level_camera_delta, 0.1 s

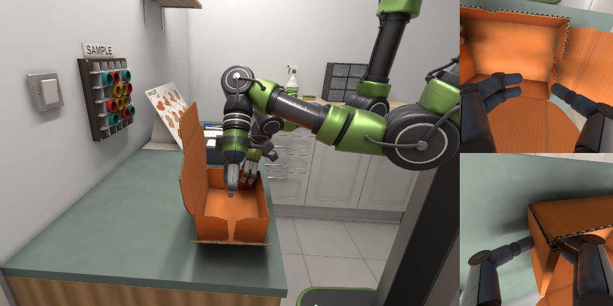R 57 395 700, -24 93 -27, 8 -25 -96, 4, tips 0 -10 126, 12 12 128, -12 10 130. L 11 294 496, -5 100 7, -1 7 -100, 41, tips 0 30 130, 12 -27 130, -12 -29 131. Base. Camera 1240, 1 38 93, 100 -3 0

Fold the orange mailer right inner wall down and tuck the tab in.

R500501500500500500496t500509495i500495498m500487492 L487492574525501503499t500499500i500500500m500501499 B500500500
